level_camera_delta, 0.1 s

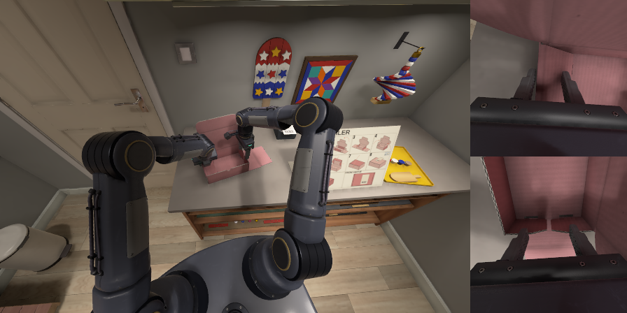R 46 621 550, 0 100 1, -41 -1 91, 65. L -154 639 496, -14 92 35, 93 0 37, 40. Base. Head -18 50. Camera 701, 0 77 64, 100 0 0

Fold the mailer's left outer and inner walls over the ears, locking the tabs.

R501509500499500500501 L498526504513500506499 B500500500 E500500
